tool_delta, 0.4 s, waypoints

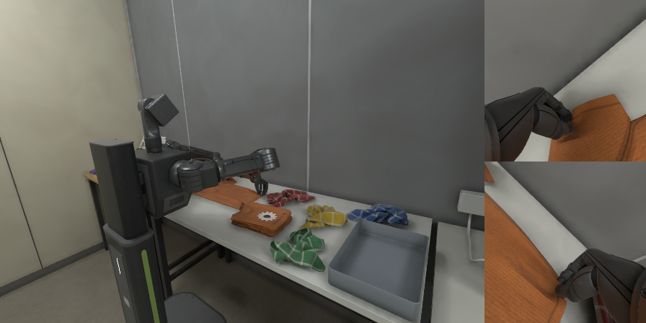R 75 534 1273, 2 100 2, 64 -3 77, 0, tips 13 31 105, 18 43 106, 4 44 105, -11 38 102, -24 40 92. L -128 534 1568, 2 100 2, -58 3 -82, 0, tips 12 -31 105, 19 -43 106, 3 -42 106, -11 -38 102, -23 -40 91. Base. Camera 547, -2 25 97, 100 6 0

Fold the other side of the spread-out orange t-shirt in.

R500499500497500500499t502518493i499490496m500495497r500500500l500500500 L499503496503500500500t502482493i498510496m501506497r500500500 B500500500
